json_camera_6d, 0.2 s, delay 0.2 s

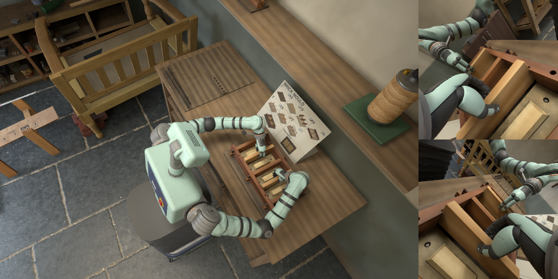R 372 214 1358, 0 51 86, -49 -76 44, 16, tips 13 24 104, 17 52 105, 3 52 106. L 289 79 1438, 1 49 87, -37 -81 46, 16, tips 14 -25 104, 18 -54 105, 4 -53 105. Base. Camera 1388, 0 -50 -87
{"right": {"position": [0.372, 0.214, 1.358], "rotation": [-0.874, 0.418, -0.247, -0.486, -0.755, 0.441], "gripper": 0.016, "thumb": [0.013, 0.024, 0.104], "index": [0.017, 0.052, 0.105], "middle": [0.003, 0.052, 0.106]}, "left": {"position": [0.289, 0.079, 1.438], "rotation": [-0.928, 0.332, -0.171, -0.373, -0.806, 0.460], "gripper": 0.016, "thumb": [0.014, -0.025, 0.104], "index": [0.018, -0.054, 0.105], "middle": [0.004, -0.053, 0.105]}, "base": [0.000, 0.000, 0.000]}

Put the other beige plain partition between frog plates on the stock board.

{"right": {"position": [0.371, 0.226, 1.376], "rotation": [-0.875, 0.418, -0.246, -0.485, -0.755, 0.442], "gripper": 0.001, "thumb": [0.013, 0.034, 0.101], "index": [0.018, 0.047, 0.104], "middle": [0.004, 0.048, 0.104]}, "left": {"position": [0.289, 0.091, 1.456], "rotation": [-0.928, 0.334, -0.167, -0.372, -0.806, 0.460], "gripper": 0.001, "thumb": [0.014, -0.035, 0.102], "index": [0.018, -0.048, 0.103], "middle": [0.004, -0.049, 0.103]}, "base": [0.000, 0.000, 0.000]}
